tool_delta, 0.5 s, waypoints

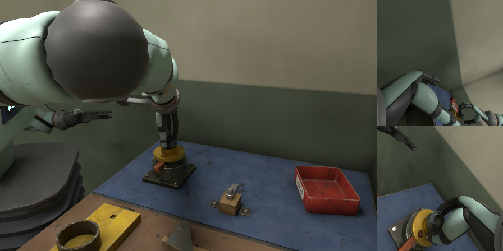R -57 293 645, 0 100 -2, 22 2 98, 46, tips 13 11 105, 20 70 105, 5 69 106. L -298 290 846, 68 -31 -67, -73 -24 -63, 81, tips 13 10 103, 18 -89 104, 3 -90 105. Camera 394, -1 37 93, 100 3 0

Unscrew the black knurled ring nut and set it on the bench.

R499502499498501602487t499507500i500493500m500492500 L500500500500500500500t500500500i500500500m500500500
